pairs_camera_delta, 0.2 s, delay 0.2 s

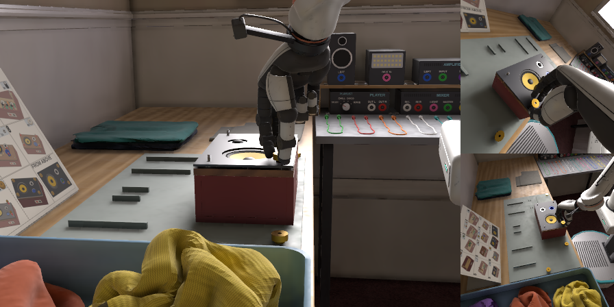R 85 -7 943, 3 97 22, -19 -21 96, 26, tips 21 43 176, 34 90 178, 9 90 178, -15 60 87, -31 57 79. Base. Camera 347, -2 -97 -23

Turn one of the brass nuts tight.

position x=+2 y=+0 z=-1 rotation rx=-0.3 ry=-23.3 rz=-4.7 grip=+1 thumb thumb_x=+0 thumb_y=+0 thumb_z=+1 index index_x=+0 index_y=+0 index_z=+0 middle middle_x=+0 middle_y=+0 middle_z=+0 ring ring_x=+0 ring_y=+0 ring_z=+3 little little_x=+0 little_y=+0 little_z=+3 | base forward=+0 left=+0 turn_left=+0.0
